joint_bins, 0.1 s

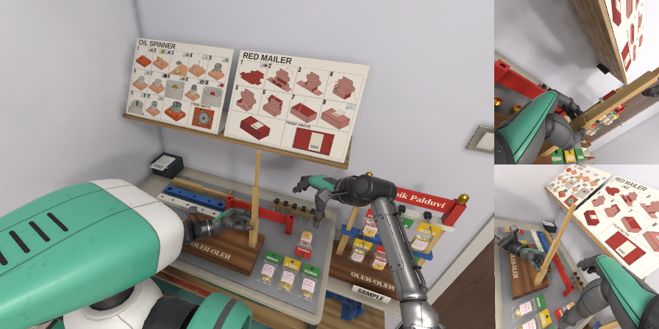R joints 9 105 24 106 135 -65 -17, 446 -281 341, 4 24 -97, 74 64 19, 96, tips 15 -12 123, 21 106 124, 4 106 125, -13 107 122, -28 104 102. L joints 34 29 -51 114 14 -15 115, 478 -114 161, 2 -100 2, -100 -2 -2, 20, tips 15 -28 124, 23 -63 125, 6 -63 125, -10 -43 56, -22 -42 50. Torso joints 230. Base. Camera -84 -304 841, 76 29 -59, 37 -93 3

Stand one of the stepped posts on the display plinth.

128 128 128 128 128 128 128 255 128 128 128 128 128 128 128 128 128 128 128 128 128 128 128 128 128 128 128 128 128 128 58 128 129 128 128 127 128 128 127 128 128 128 128 128 128 128 128 128 128 128
